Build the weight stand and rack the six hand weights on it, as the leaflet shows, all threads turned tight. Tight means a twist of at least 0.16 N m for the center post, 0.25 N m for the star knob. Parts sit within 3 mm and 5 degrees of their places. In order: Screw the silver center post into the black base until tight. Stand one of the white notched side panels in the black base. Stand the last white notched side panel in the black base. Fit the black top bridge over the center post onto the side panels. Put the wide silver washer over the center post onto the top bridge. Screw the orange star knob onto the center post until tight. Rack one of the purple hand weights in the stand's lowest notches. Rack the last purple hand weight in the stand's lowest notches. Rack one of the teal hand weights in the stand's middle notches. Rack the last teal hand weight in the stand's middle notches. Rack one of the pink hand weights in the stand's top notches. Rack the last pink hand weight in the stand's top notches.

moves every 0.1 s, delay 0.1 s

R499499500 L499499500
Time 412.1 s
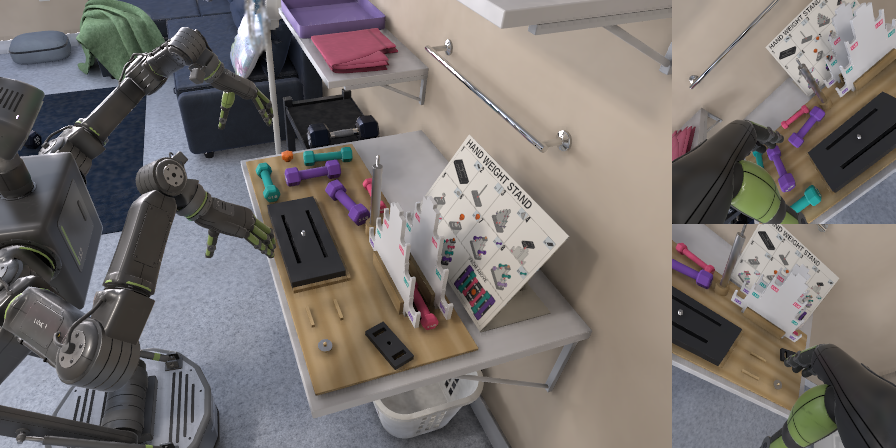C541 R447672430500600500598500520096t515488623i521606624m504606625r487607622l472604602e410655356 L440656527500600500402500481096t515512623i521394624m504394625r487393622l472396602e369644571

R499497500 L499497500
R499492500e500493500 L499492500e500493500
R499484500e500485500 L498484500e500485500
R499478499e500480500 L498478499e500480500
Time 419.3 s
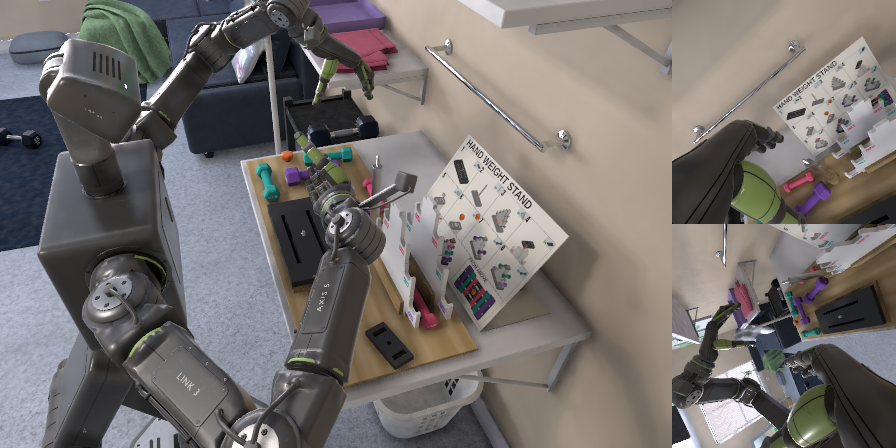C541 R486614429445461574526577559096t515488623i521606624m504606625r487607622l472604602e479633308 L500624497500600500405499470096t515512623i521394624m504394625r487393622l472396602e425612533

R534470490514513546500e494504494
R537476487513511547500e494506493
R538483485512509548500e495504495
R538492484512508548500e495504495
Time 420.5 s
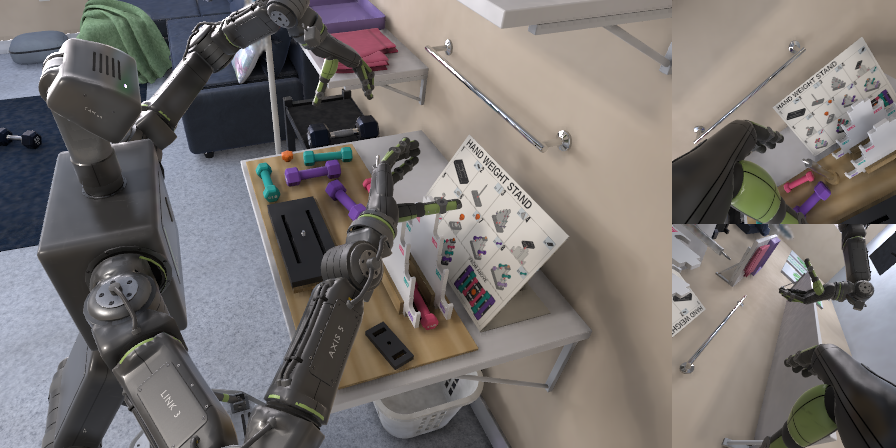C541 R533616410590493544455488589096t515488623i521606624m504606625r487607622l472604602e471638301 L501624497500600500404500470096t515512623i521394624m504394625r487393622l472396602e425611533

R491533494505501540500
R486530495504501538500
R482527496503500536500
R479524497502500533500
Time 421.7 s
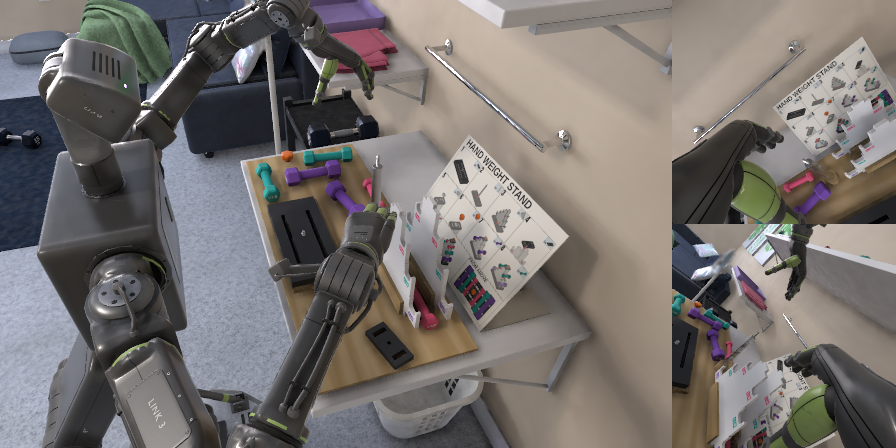C541 R508649405520586546511451586096t515488623i521606624m504606625r487607622l472604602e465639297 L501624497500600500404499470096t515512623i521394624m504394625r487393622l472396602e425611533

R489501499500499509500
R493500499500500506500
R496500500
hold
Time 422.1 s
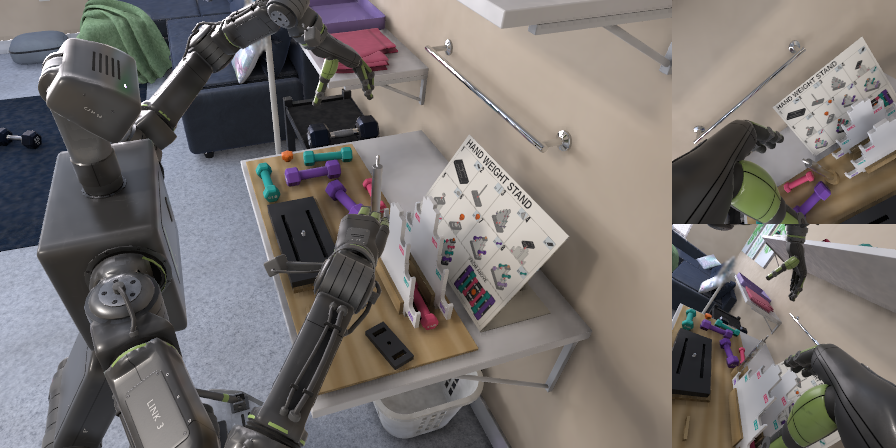C541 R504649405509588546516453587096t515488623i521606624m504606625r487607622l472604602e465640296 L501624497500600500404499470096t515512623i521394624m504394625r487393622l472396602e425611533

R498499500
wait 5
R498498500
hold
hold
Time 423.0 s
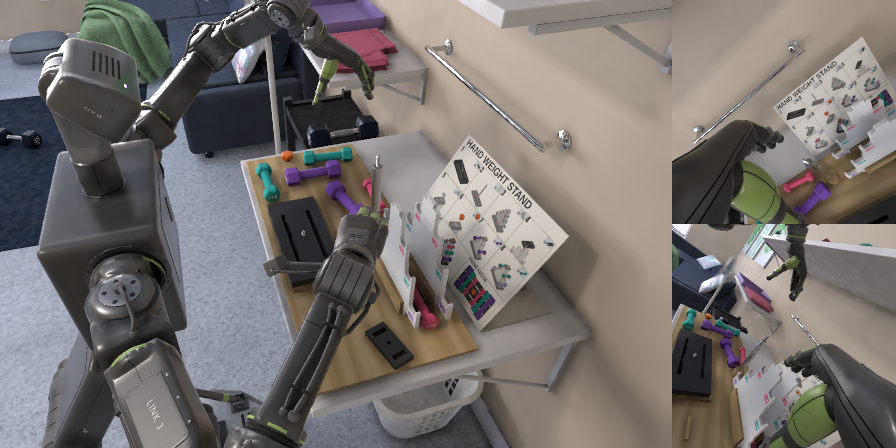C541 R503649405509588546516453587096t515488623i521606624m504606625r487607622l472604602e464639296 L501624497500600500404499470096t515512623i521394624m504394625r487393622l472396602e425611533

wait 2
Li501500500r500513502l500503502
Li502500500m501500500r500546492l502524507
Li502500500m502500500r502561468l506556494
Lr503550450l507561465
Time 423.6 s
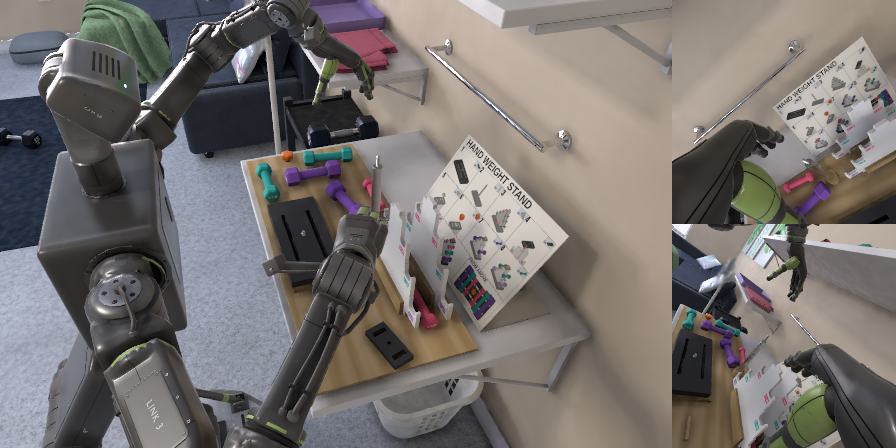C541 R503649404509588546516453587096t515488623i521606624m504606625r487607622l472604602e464639296 L501624497500600500404499470096t515512623i522395624m504394625r487411623l472402606e425611533

Lr502522454l505537452
Lr501504475l502511466
Ll500499486
L499500500t500498501i501503501m500502500r500500497l500499495
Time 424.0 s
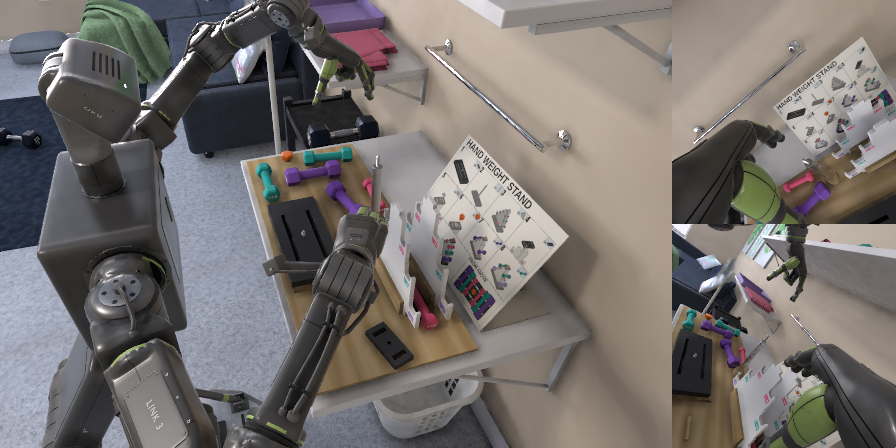C541 R503649404509588546516453587096t515488623i521606624m504606625r487607622l472604602e464639296 L500624497500600500404499470096t515512623i523394624m506394625r490460571l479462568e425611533

L502505502500498500500t500488501i501515501m500512500l500499497
L506513505500495500500r500500499
L510519507500493500500t500487501i500511500m500512500
L512523509500492500500t500488500i500510500m500512500
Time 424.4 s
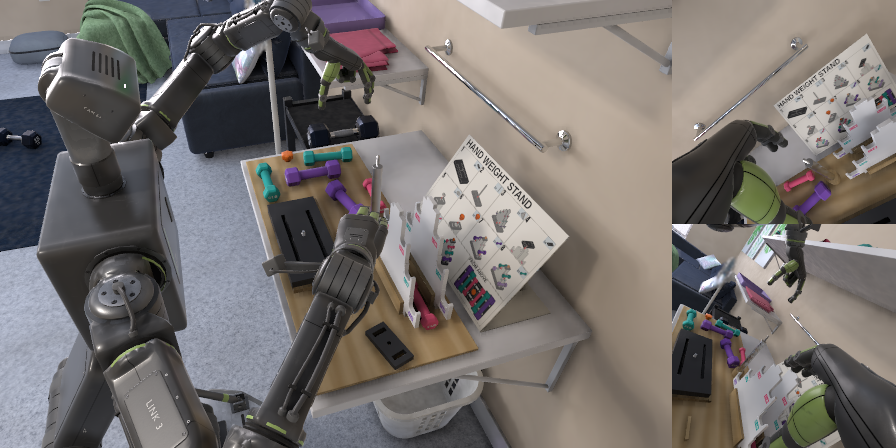C541 R503649404509588546516453587096t515488623i521606624m504606625r487607622l472604602e464639296 L502627498500600500406499467082t515503624i524408626m506403625r490460566l478461560e426613533

L513525510500491499500t500487500i500512500m500512500
L514527510500490499500t500489500i500511500m500512500
L515528510500489500500t500494500i500501500
L515528510500489500500t500487499i499505499m500506499r500500499l501500499
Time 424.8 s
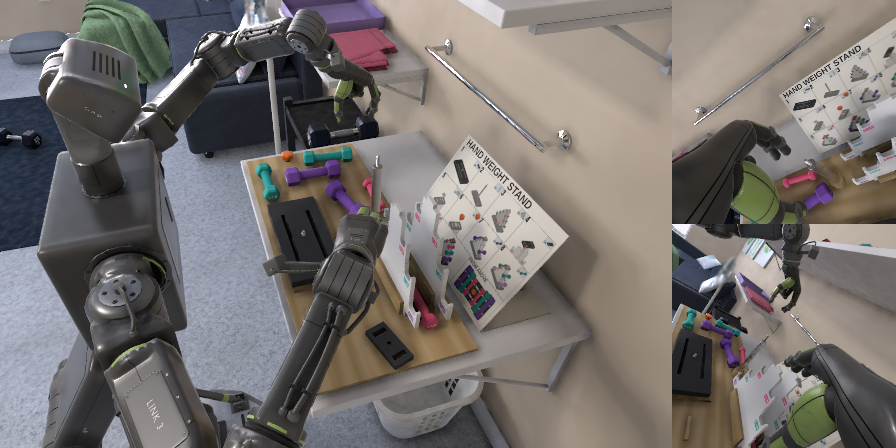C541 R503649405509588546516453587096t515488623i521606624m504606625r487607622l472604602e464639296 L508638502500600500411500454055t515489624i524420626m506417625r490460566l478461560e428617534

L515528510500490499500t500497500i500504500m500504500r500499500l501500500e509508497
L515529511500490499500t500497500r500500501
L514527511500490500500t501489498i500507499m500508499r500500499l500500499
L513525509500490500500t500501500i500501500m501501500r500500499l500500499
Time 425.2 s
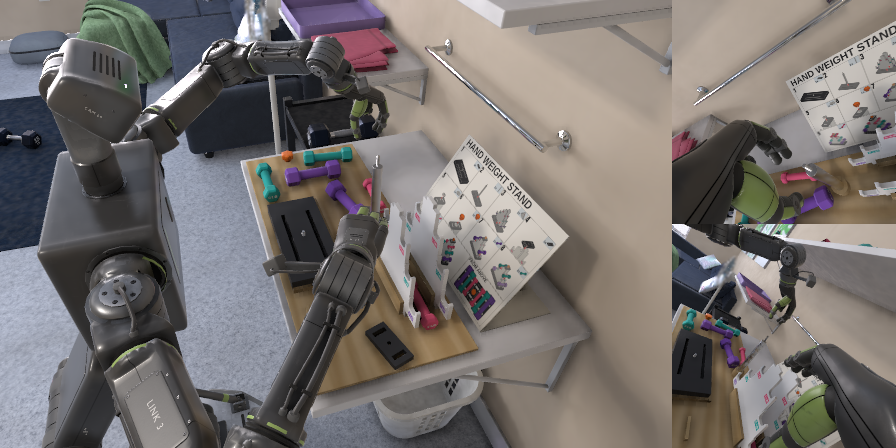C541 R503649404509588546516453587096t515488623i521606624m504606625r487607622l472604602e464639296 L515650506500600499419500442042t515481624i524424625m506423625r490460566l479461559e432621533

L511521508500492499500t500502500i500499500r499500500l500500501
L509518507501493499500m500497501r500500501l500500501
L508515506501494500500
L506512505500495500500
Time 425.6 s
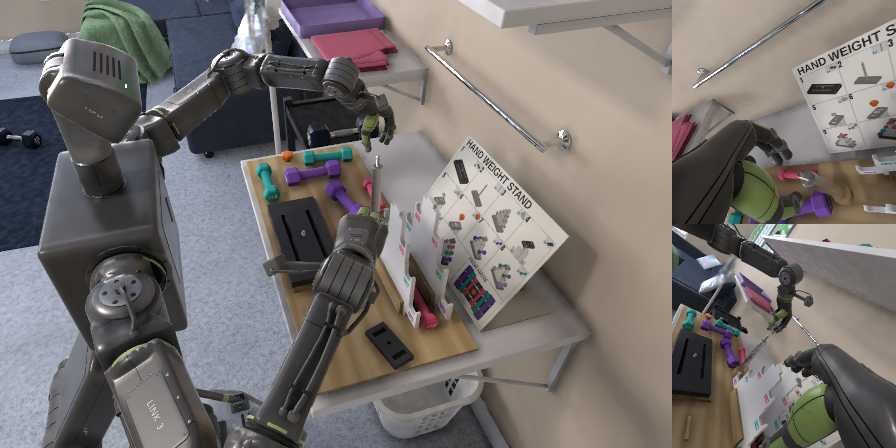C541 R503649404509588546516453587096t515488623i521606624m504606625r487607622l472604602e464639296 L521661510500600499427500431040t515480624i524426625m507425625r490460566l479461559e437626531

L503508503
hold
hold
hold
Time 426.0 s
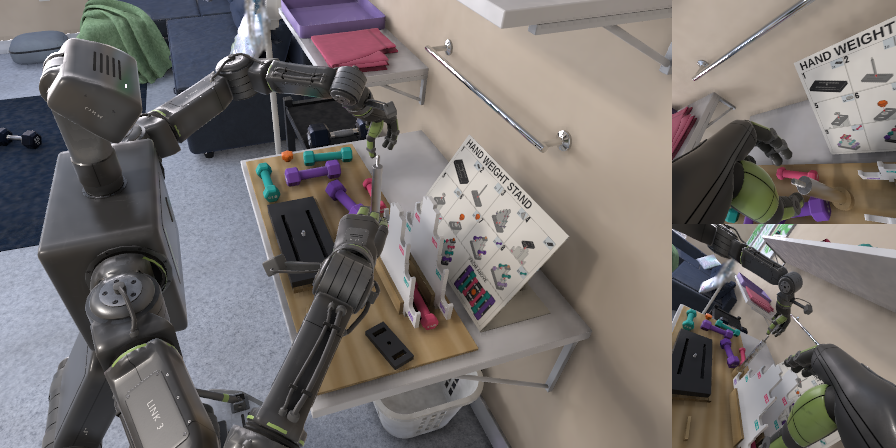C541 R503649404509588546516453587096t515488623i521606624m504606625r487607622l472604602e464639296 L524666512500600500431500427041t515481624i524425625m506425626r490460566l479461560e439627530

hold
hold
L498498500
hold
L498498501
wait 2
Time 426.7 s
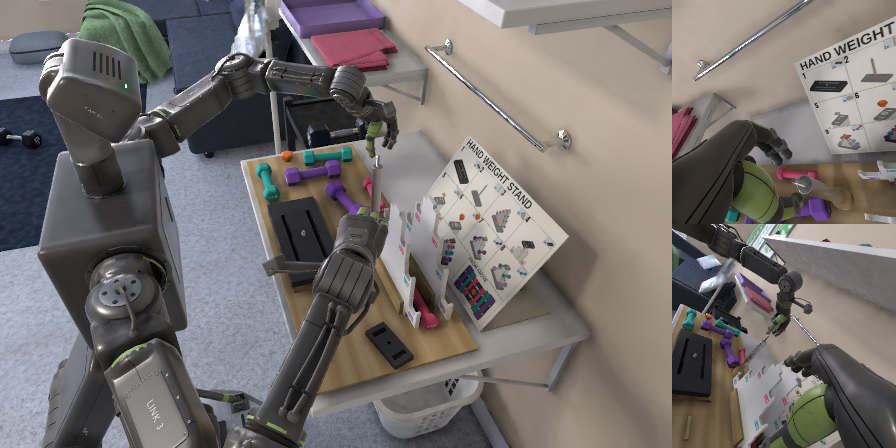C541 R503649404509588546516453587096t515488623i521606624m504606625r487607622l472604602e464639296 L524665512500600500431500427041t515481624i524425625m506425626r490460566l479461560e438627530

L498513501500499500500
L497527502e499511503
L497531502500499500500e500511502
L498526501t500494500i500506500m500506500e499510502
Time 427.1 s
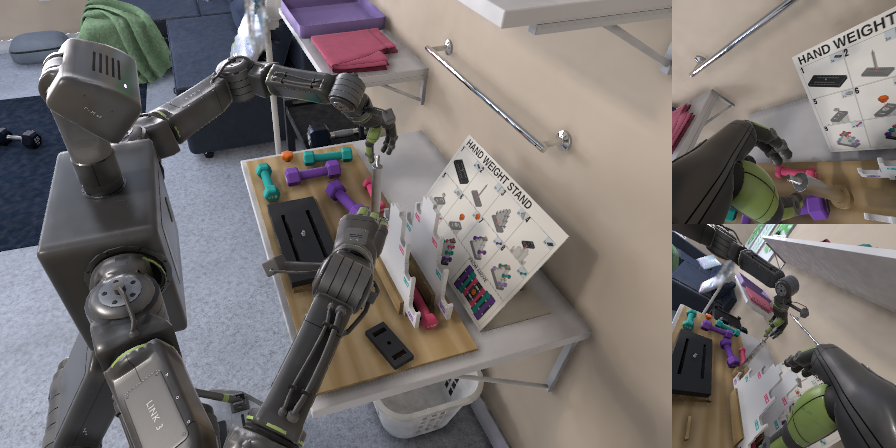C541 R503649404509588546516453587096t515488623i521606624m504606625r487607622l472604602e464639296 L523671512500600500432500427041t515481624i524425625m506425626r490460566l479461560e438630531

L498521500t500488500i500512500m500512500
L499514500t500488500i500512500m500512500
L499507500t500490498i499504499m500505498r500500499l500500499
Lt502476492i498510497m500511495r500500497l500500497
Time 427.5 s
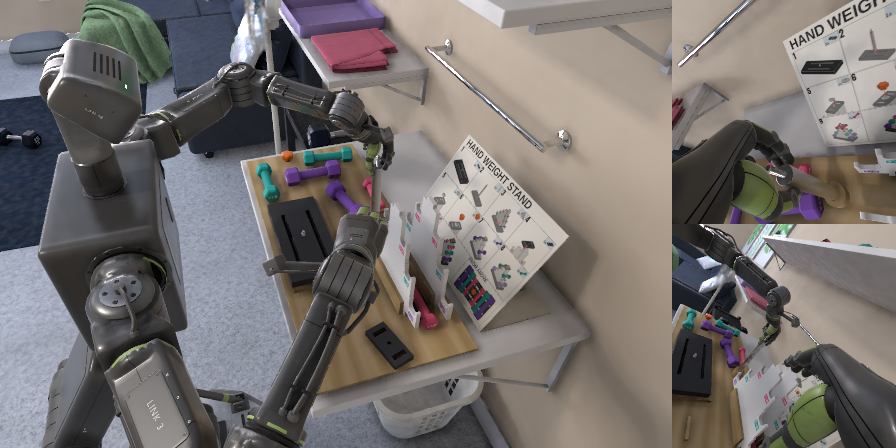C541 R503649404509588546516453587096t515488623i521606624m504606625r487607622l472604602e464640296 L523681512500600500432500426022t515472624i524435626m506435626r490460566l479461560e438634531

Lt504464483i497516493m499516491l501500497
Lt505463482i497520492m499519491r500500497
Li497520492m499519491r500500497l501499498
Lt504464482i498522492m500520491l501500498
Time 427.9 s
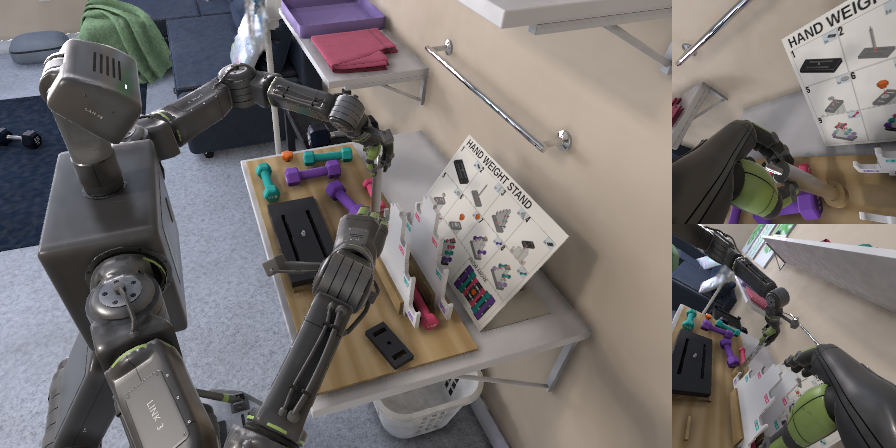C541 R503649404509588546516453587096t515488623i521606624m504606625r487607622l472604602e464640296 L523682512500600500432500426017t516467623i523435625m505436624r490460563l479461557e438634531

L498497500i498521492r500500497l500500498
L498485501t504463481i498522492r500500497l500500498
L499470501
L499462500r500499497l500499498
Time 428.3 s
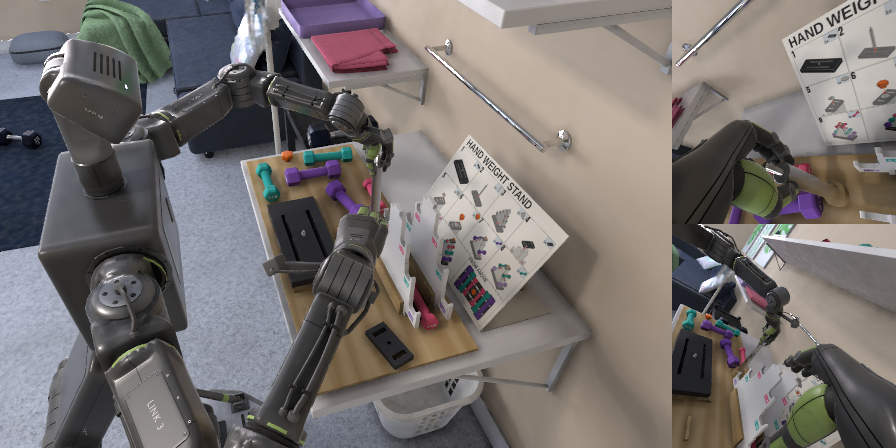C541 R503649405509588546516453587096t515488623i521606624m504606625r487607622l472604602e464640296 L523680512500600500432500426017t516468623i523436625m505436625r490460560l479460554e438633531

L498460499
L496457499500498500500e501480495
L495456499500497500500r499499499l500499499e501478494
L492461499500496500500e501481494
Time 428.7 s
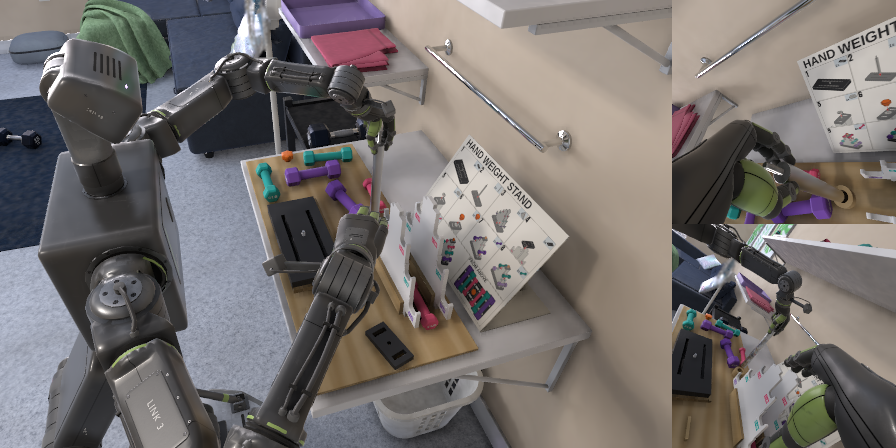C541 R503649405509588546516453587096t515488623i521606624m504606625r487607622l472604602e464640296 L523665512500600500433500426016t516468623i525437625m505436625r490459557l479459552e438626530

L489468498500494500500e500485495
L484478497500490500500r500498499e499490497
L479488496500488500500e498493499
L474495494500485500500e495493501
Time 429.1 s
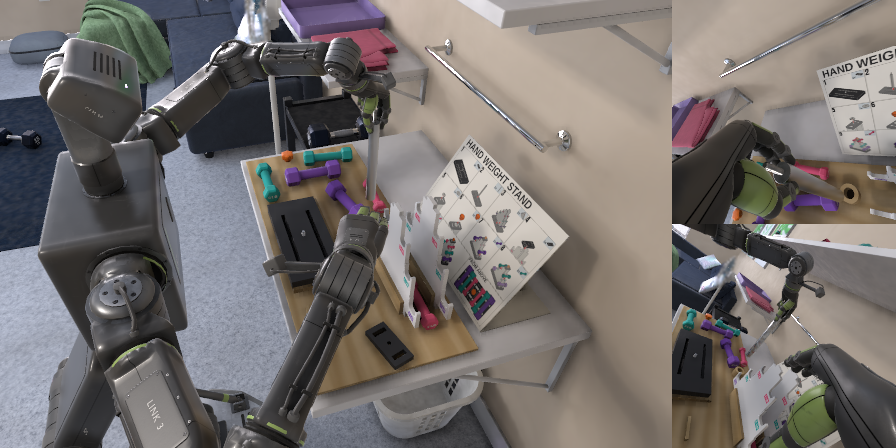C541 R503649404509588546516453587096t515488623i521606624m504606625r487607622l472604602e464639296 L518649511500600500441500419016t516468623i525437625m505436625r490458556l478458552e437619528

L470497494500483500500e493486500
L466498493500481500500e491481499
L462498492501479500500e490478497
L460499491500478501500e490478496
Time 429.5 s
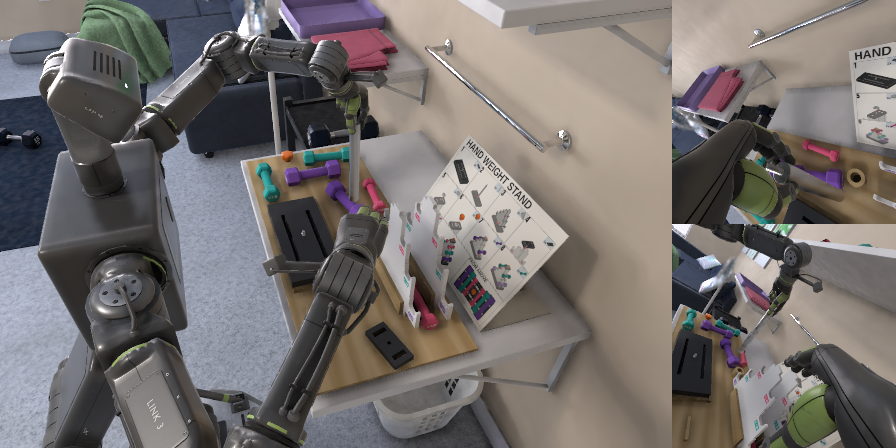C541 R503649405509588546516453587096t515488623i521606624m504606625r487607622l472604602e464639296 L506648508501600500463500407016t516468623i525437625m505436625r490457556l478458551e434613529

L460499491500477501500e490479495
L462499492500478500500e489477493
L465498493500480501500e488475492
L469498493500482501500e489477492
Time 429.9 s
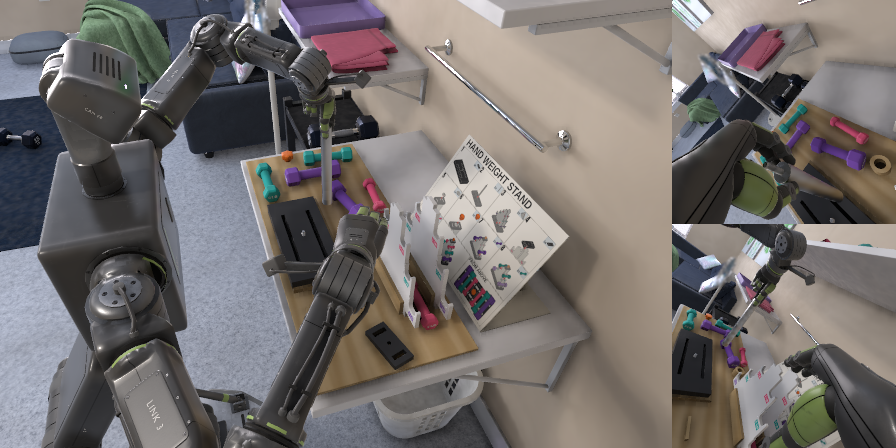C541 R503649404509588546516453587096t515488623i521606624m504606625r487607622l472604602e464640296 L489649504501600501496501400016t515468623i525437625m505436625r490457556l478458551e429604527

L473500494500484501500e491481492
L478507495500487501500e494487493
L484515496499490500500e497491494
L488526498499493500500e500492494
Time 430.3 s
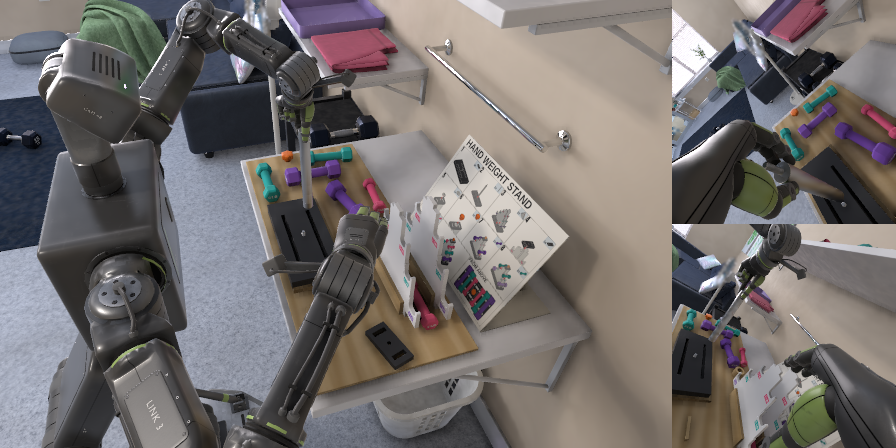C541 R503649404509588546516453587096t515488623i521606624m504606625r487607622l472604602e464640296 L477650502500600501520501402016t515468623i525437625m505436625r490457556l478458551e424595524

L491533499500495501500e504494492
L494534500500497500500e508501495
L497529500500498500500e510507500
L498516500e507506501
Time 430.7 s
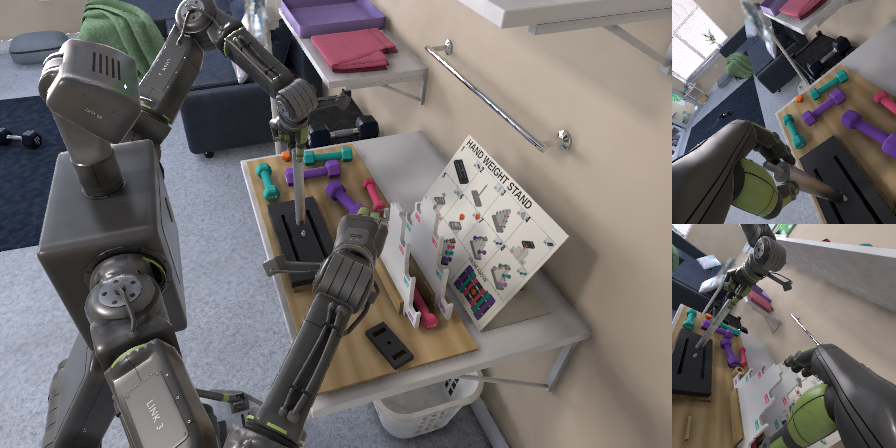C541 R503650404509588546516453587096t515488623i521606624m504606625r487607622l472604602e465640296 L474664501500600501529501404016t515468623i525437625m505436625r490457556l478458551e425594522

Le502502500
hold
hold
L499498500
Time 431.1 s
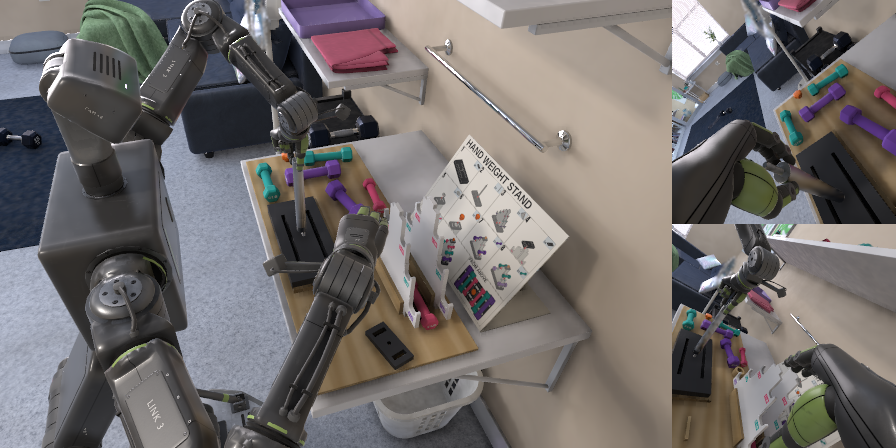C541 R503649405509588546516453587096t515488623i521606624m504606625r487607622l472604602e464640296 L473669501500600501530501405016t515468623i525437625m505436625r490457556l478458551e427595522

L500499500
L502500501
L502500501
L501500500
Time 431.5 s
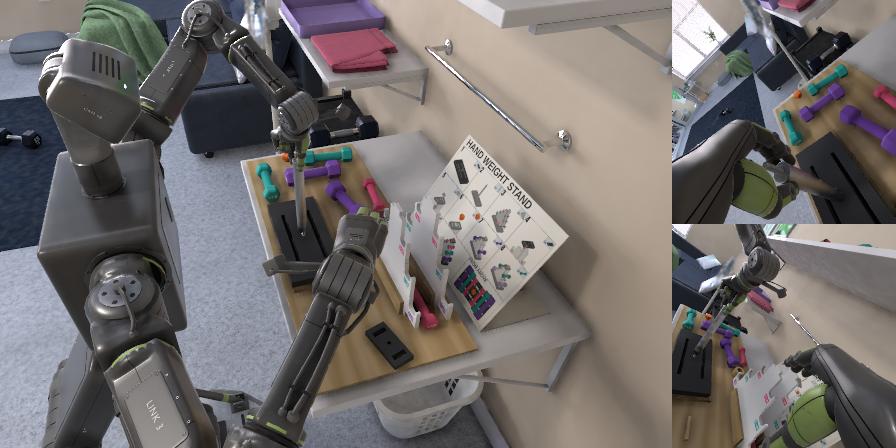C541 R503649404509588546516453587096t515488623i521606624m504606625r487607622l472604602e464640296 L474669501500600501530501405016t515468623i525437625m505436625r490457556l478458551e428595522

L500501500
L499502500t503463481i496522491l500500499
L499503501
L499503501
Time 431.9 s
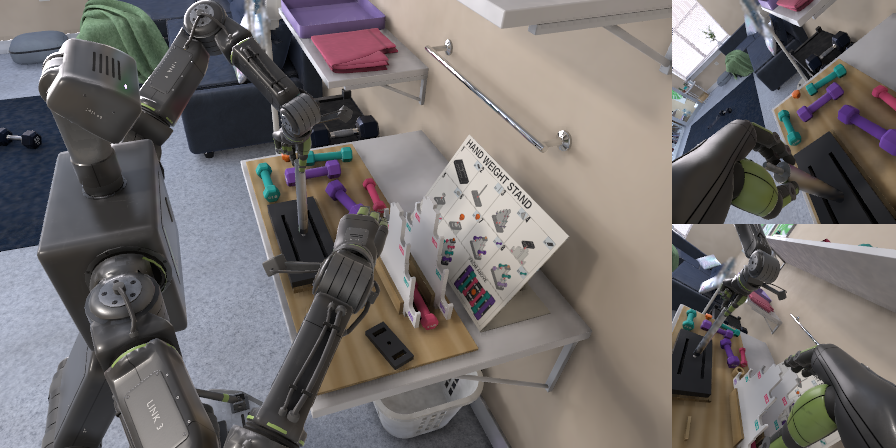C541 R503649404509588546516453587096t515488623i521606624m504606625r487607622l472604602e464640296 L475670501500600501530501405016t515468623i525437625m505436625r490457556l478458551e429596521

L499498500
hold
L499499501
Lt507462481
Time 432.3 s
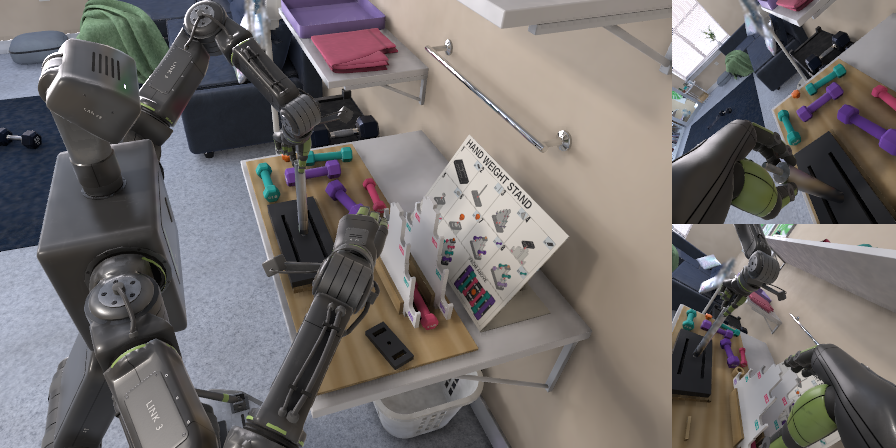C541 R503649404509588546516453587096t515488623i521606624m504606625r487607622l472604602e464640296 L475671501500600501530501404016t513468623i526438625m505436625r490457556l478458551e429596521

hold
hold
hold
L499499501
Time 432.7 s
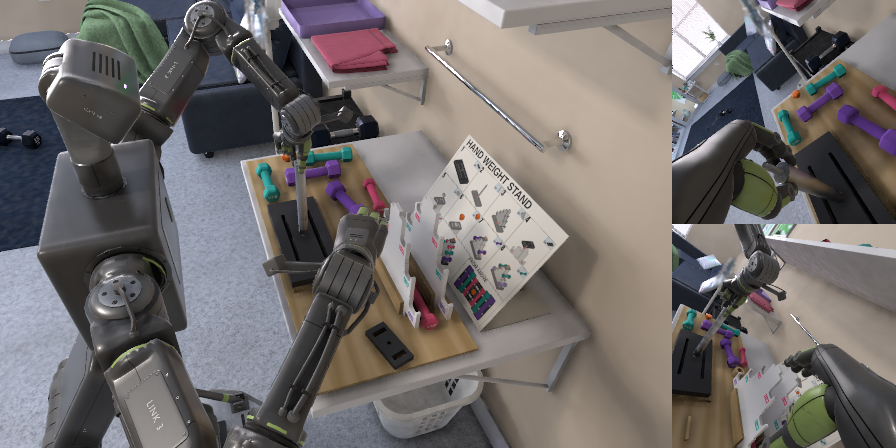C541 R503649404509588546516453587096t515488623i521606624m504606625r487607622l472604602e464640296 L475671501500600501530501404016t514468623i526438625m505436625r490457556l478458551e429596521

L499499502
hold
L499498499
L499499499
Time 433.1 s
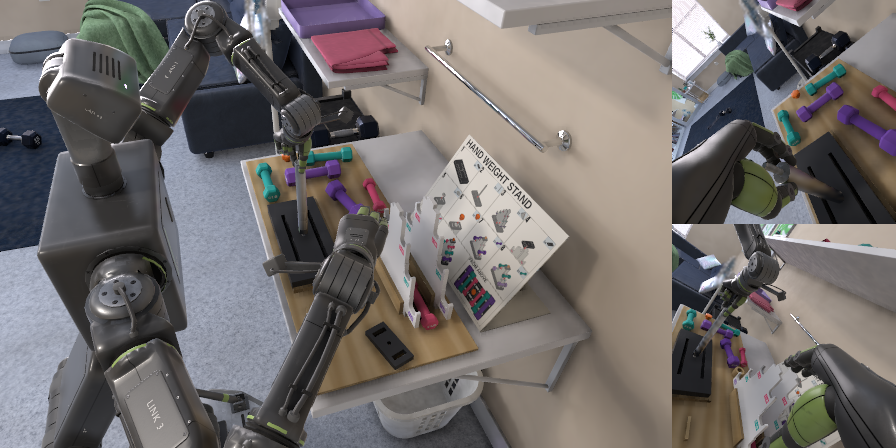C541 R503649404509588546516453587096t515488623i521606624m504606625r487607622l472604602e464640296 L475671501500600501530501404016t514468623i526438625m505436625r490457556l478458551e429596522

L500499501t508462480i494521490
L499499502
L498499502
L498500502
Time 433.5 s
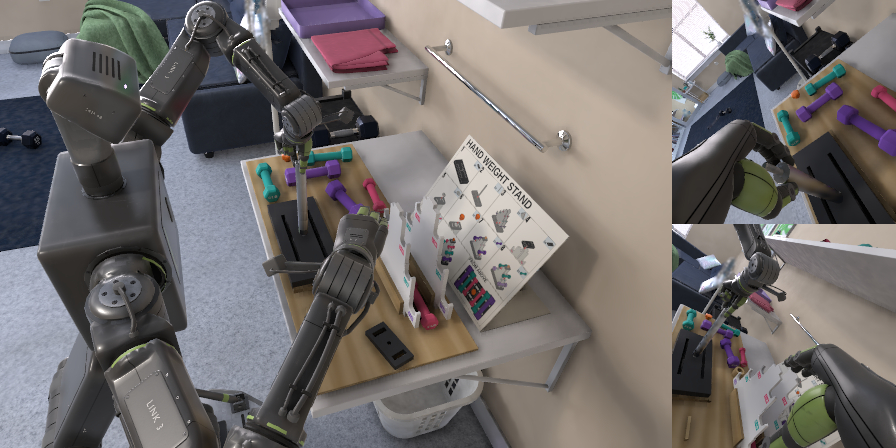C541 R503649404509588546516453587096t515488623i521606624m504606625r487607622l472604602e464640296 L475671501500600501530501405016t514468623i523437625m505436625r490457556l478458551e429597522

L497500502
L496499500t503463480i499523490
L497499499
L498499498
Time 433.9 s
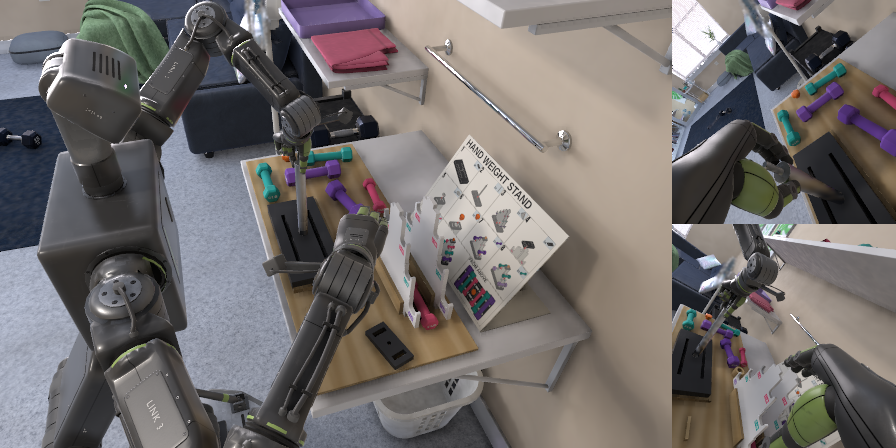C541 R503649404509588546516453587096t515488623i521606624m504606625r487607622l472604602e464640296 L475672502500600501530501405016t518468623i522436625m504437625r490457556l478458551e429597522

L499499498
L500499499t502463481i497523490
L500500501
hold
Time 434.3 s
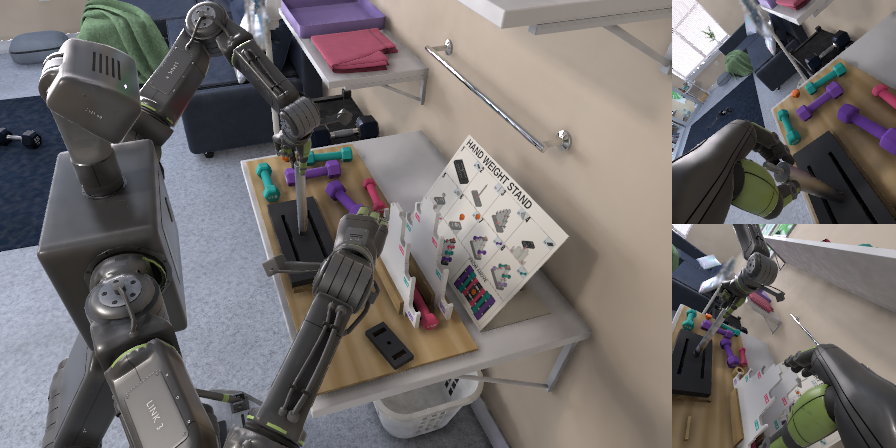C541 R503649404509588546516453587096t515488623i521606624m504606625r487607622l472604602e464640296 L475672501500600501530501404016t517468623i524436625m505437625r490457556l478458551e429597522

hold
hold
hold
L499499501
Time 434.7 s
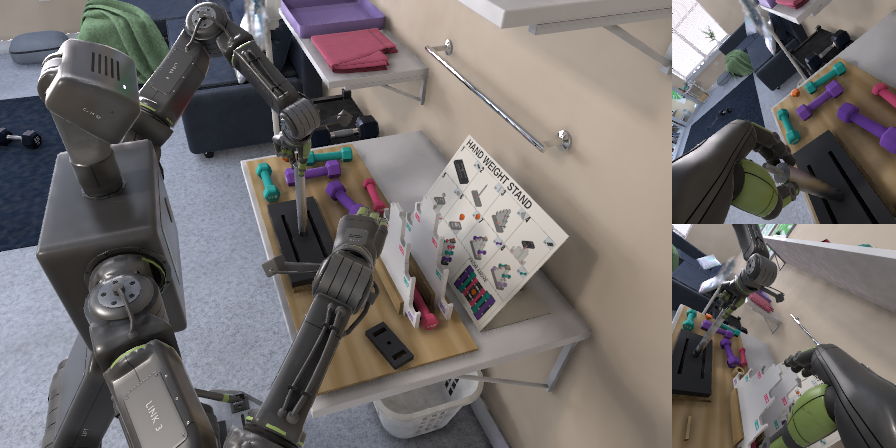C541 R503649404509588546516453587096t515488623i521606624m504606625r487607622l472604602e464640296 L474672501499600501530501404016t515468623i525438625m505437625r490457556l478458551e429597522

hold
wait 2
L499498502499508499500
L499497503499518499500t502468486i496518493m501514494
L499497503499532499500t500474489i496515494m501511495
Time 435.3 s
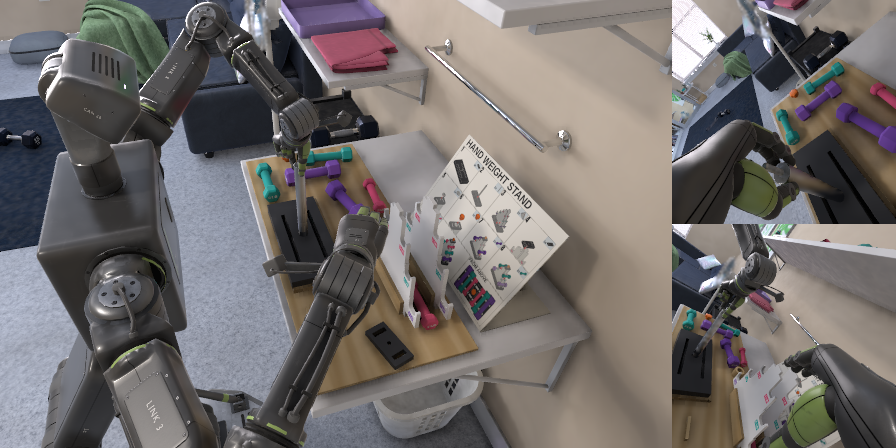C541 R503649404509588546516453587096t515488623i521606624m504606625r487607622l472604602e465640296 L474672501500600501525501403016t515468623i525438625m505437625r490457556l478458551e428597523

L499497503500544499500t500478492i497512496m501509497e470505521
L499497502500549499500t501480493i498510496m501507497
L499497502500550500500t501482494i498509497e459527533
L499498502500550499500t501483495i498508498m501506498
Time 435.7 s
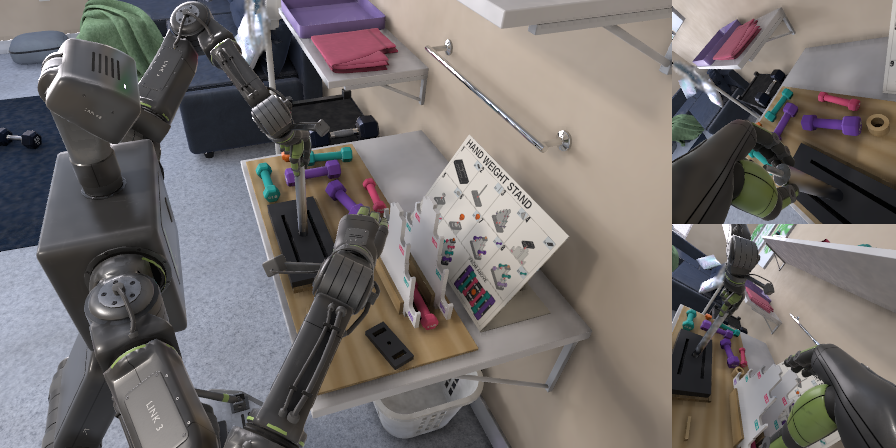C541 R503649404509588547516453587096t515488623i521606624m504606625r487607622l472604602e465639296 L474672501500600499476500403018t514470624i523438625m506437625r490457556l478458551e417600531

L499498502500550499500t501484495i498507498m500505498e451544530
L499497502501550499500t500485496i499506498m500504499
L499498503500549499500
L499498503500546499500t499486496
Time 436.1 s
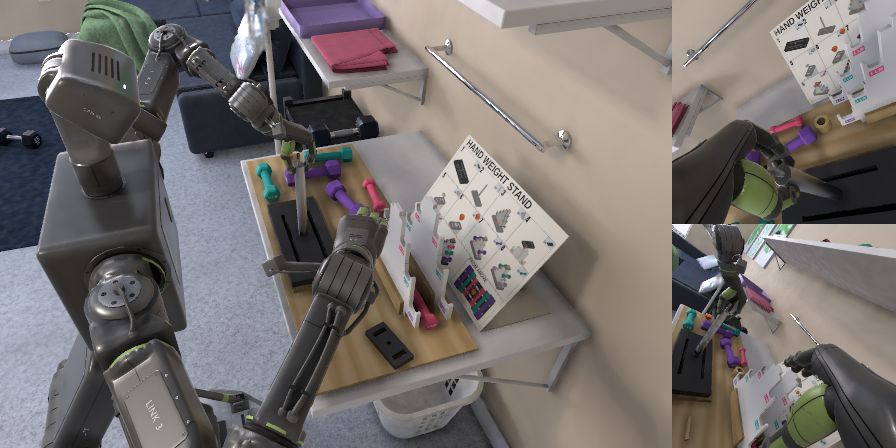C541 R503649404509588546516453587096t515488623i521606624m504606625r487607622l472604602e465640296 L474673501499600499411499454019t515471624i523437625m506437625r490457556l478458551e397618544

L500498503500543499500m500504498
L500498503500542499500
L500498503500542499500
L500498503500542499500
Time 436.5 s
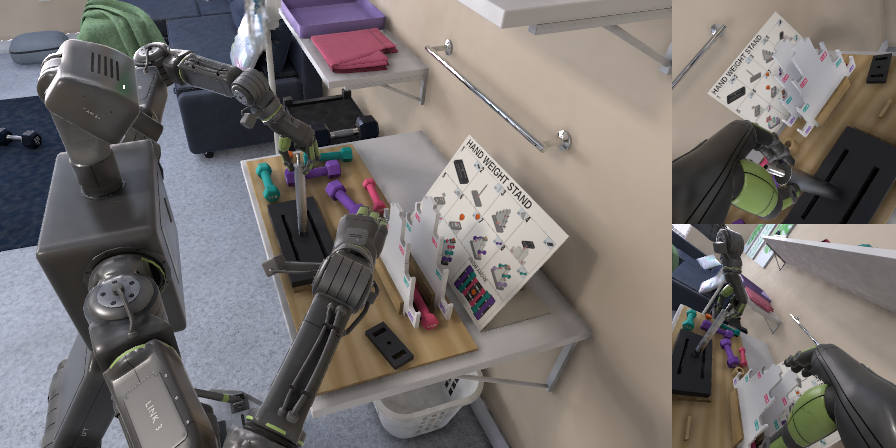C541 R503649404509588546516453587096t515488623i521606624m504606625r487607622l472604602e465640296 L474673501498600500402499519019t515470624i524437625m506436625r490457556l478458551e386628546

L501498503500543499500t498488496
L501498503500544499500
L501498502499546499500
L501498502499549500500
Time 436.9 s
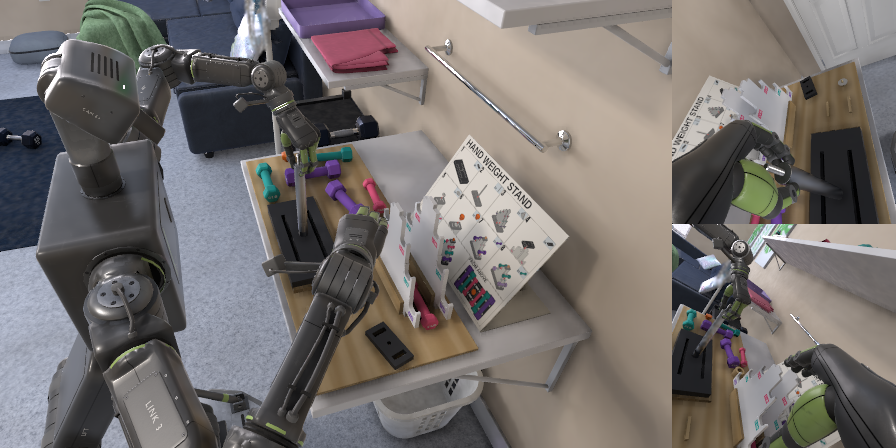C541 R503649404509588546516453587096t515488623i521606624m504606625r487607622l472604602e465640296 L474673502499600501433499575019t516469624i524436625m506435625r490457556l478458551e390628547

L501498502500550500500
L501498501500551499500
L501498501500551499500
L501498501500550500500e546494485
